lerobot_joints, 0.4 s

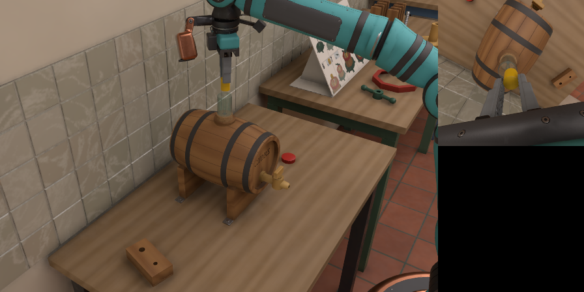R joints -14 10 68 0 102 -35, 721 169 385, -1 0 -100, -76 65 0, 23. Camera 56 1030 898, 52 -65 -56, -78 -62 -1
{"j1.pos": -14.4, "j2.pos": 10.3, "j3.pos": 68.0, "j4.pos": 0.1, "j5.pos": 101.8, "j6.pos": -34.8, "grip.pos": 21}

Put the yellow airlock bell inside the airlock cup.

{"j1.pos": -14.0, "j2.pos": 10.3, "j3.pos": 69.0, "j4.pos": -0.1, "j5.pos": 100.5, "j6.pos": -35.3, "grip.pos": 20}
